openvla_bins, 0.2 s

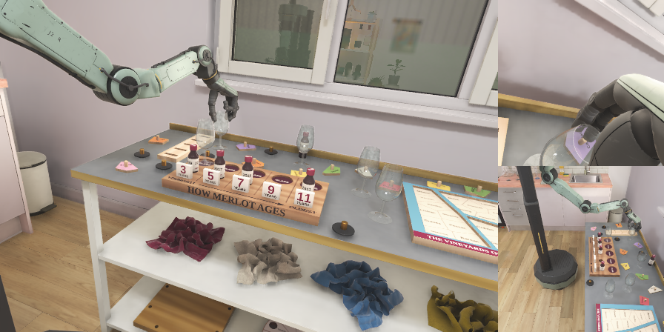R -110 -197 1255, -8 92 38, 76 -19 62, 47, tips 19 22 148, 31 89 150, 8 89 150, -13 48 76. Base. Camera 436, 8 -92 -38

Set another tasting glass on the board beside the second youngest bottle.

128 128 128 128 128 128 71 128 128 128 128 126 128 127 126 128 128 128 126 128 128 128
